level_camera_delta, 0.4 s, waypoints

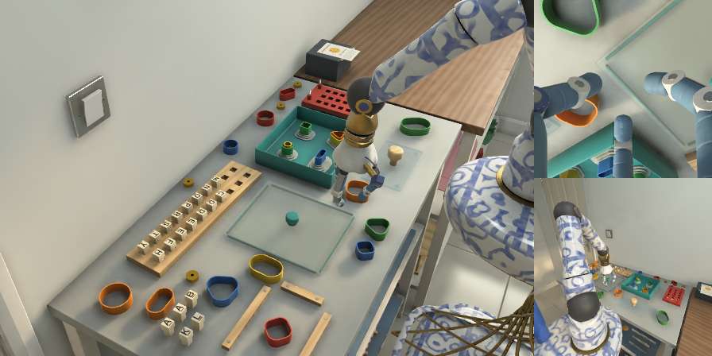R 190 790 909, -2 100 4, -99 -3 15, 42, tips 0 -29 146, 25 14 147, -25 15 146. Base. Camera 864, 1 64 77, 100 -2 0

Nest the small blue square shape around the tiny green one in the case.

R525515397496477498501t500500500i500500500m500500500 B500500500
